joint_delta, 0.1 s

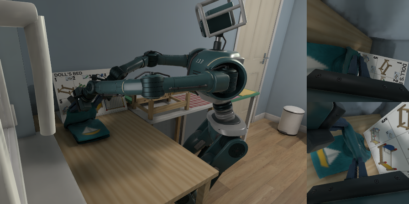R joints 92 0 -102 61 -117 69 -142, 642 27 923, 57 -6 -82, 42 -83 36, 6. L joints 88 21 -102 57 -98 30 89, 739 103 919, 68 -33 -65, 41 -56 72, 7. Torso joints 355. Base. Camera 353 1020 1312, -2 -94 -35, -100 0 5

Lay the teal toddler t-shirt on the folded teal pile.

R490479498486507504494499 L494527497528497496495501 B500500500
